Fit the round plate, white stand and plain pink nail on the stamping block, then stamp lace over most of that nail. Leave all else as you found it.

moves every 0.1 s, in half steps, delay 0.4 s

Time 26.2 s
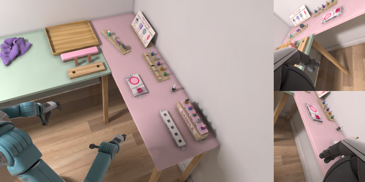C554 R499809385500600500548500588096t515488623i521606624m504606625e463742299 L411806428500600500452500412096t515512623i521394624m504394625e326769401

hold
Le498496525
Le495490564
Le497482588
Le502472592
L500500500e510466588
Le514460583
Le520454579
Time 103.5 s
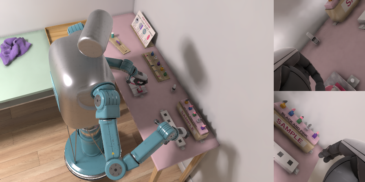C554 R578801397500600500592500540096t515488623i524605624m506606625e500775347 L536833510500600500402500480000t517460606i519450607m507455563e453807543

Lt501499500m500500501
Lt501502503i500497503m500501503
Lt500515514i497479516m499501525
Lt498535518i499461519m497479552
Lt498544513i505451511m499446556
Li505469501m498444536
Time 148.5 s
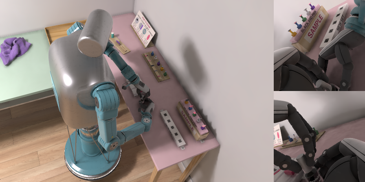C554 R541847488452537579585500552019t516528624i525562626m506563625e489810396 L539837489506600498405507530007t515464624i524443626m507442625e473792558

L500502500500560500500
L500502500499574502500
L501502503499578502500
L501502503499574502500
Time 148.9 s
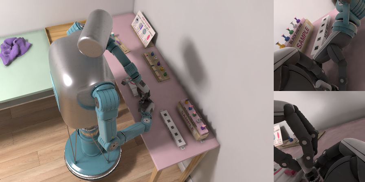C554 R541847488452537579585500552019t516528624i525562626m506563625e489810396 L539837489505600496419506558007t515464624i524443625m506442625e477784565

L502502501499568502500t499487495i499508497
R500500500500500500500 L500500500500498500500t498485495i498510497m500505498e497502501
Lt496485495m500504498
hold
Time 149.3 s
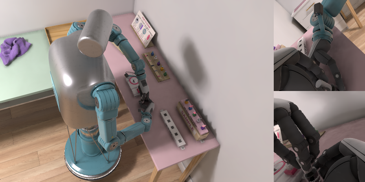C554 R541847488452537579585500552019t516528624i525562626m506563625e489810396 L540837489502600495460506592007t517464624i524442625m506443625e488770568

hold
hold
L500500500500498500500t497487496i499509497
L500502500500500500500t499494498i500504499m500502499
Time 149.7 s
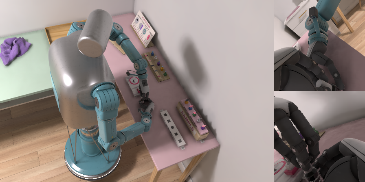C554 R540847488452537579585500552019t516528624i525562626m506563625e489810396 L540837490502600495460506591007t517464624i523442626m506443625e488770568

L498502499500520500500t500501500i500499500m500499500
L498502499498546499500
L498502499498568499500t499502500i499498500m500498500
Rt501518495m500495499 L501502498500582500500t499502500i499498500m500497500
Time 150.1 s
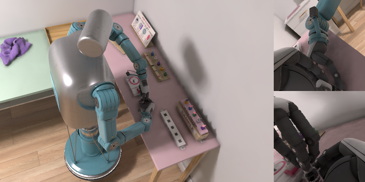C554 R541847488452537579585500552019t516528624i525562626m506563625e489810396 L540837490502600495459506591007t517464624i524442626m506443625e487770568

Rt501509498i499495498m500497499 L501500498500592500500t499504500i499497500m500495500
R502498501499502502500t500499500i500501500m500500499 L501498498500600500500t499506500i500494500m500492501
R500498500m500501500 L501498498500592500500t499504500i501496500
R500498500500498500500t500499500i500502500m500502500 L501498498500572500500i501498499m500497500
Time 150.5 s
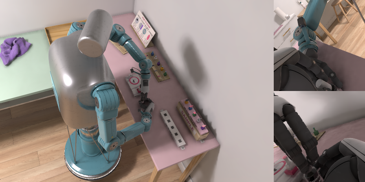C554 R540847488452537579585500552020t516528624i525562626m506563625e489810396 L540837490500600494503506600012t517467624i523439626m506441625e493770562

R501496498501498498500t500499500i500502500m500502500 L500498500500544500500t499501500
R501494498t500497500i500503500m500503500 L502500501
R506490489t500492500i500510500m500509500
R514482477i499511500m500509500
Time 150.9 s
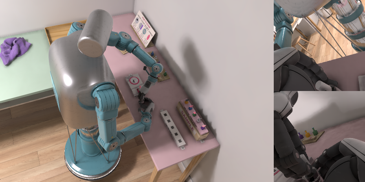C554 R541847488452537579586501552023t515526624i525564626m507564625e489810396 L539837489495600494563507578023t516471624i524434626m506434625e503769544

R522474465t500495500i499508500m500507500 L500500500
R528468457
R524472462
R517480474
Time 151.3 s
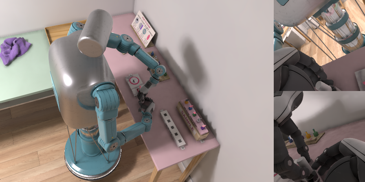C554 R541845487452538579585500552034t515521624i525570626m507570625e489809395 L539837489495600494568508573023t515472624i524434625m506434625e504769541

R509488486
hold
hold
L500500500500502500500t500499500
